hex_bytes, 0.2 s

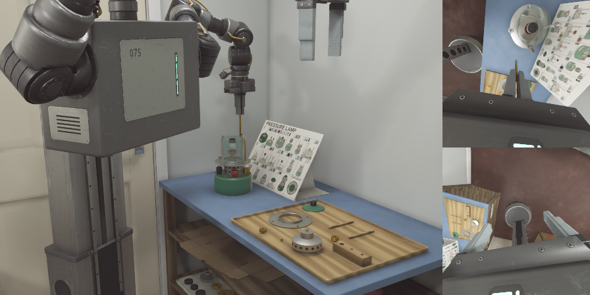R 158 33 784, 0 100 0, -53 0 -85, 110. L 66 297 1827, 0 100 -1, 85 0 53, 5. Base. Camera 639, 0 23 97, 100 2 0

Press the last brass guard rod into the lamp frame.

800800800800800800000AB18277517EE80D68BFFF800800800
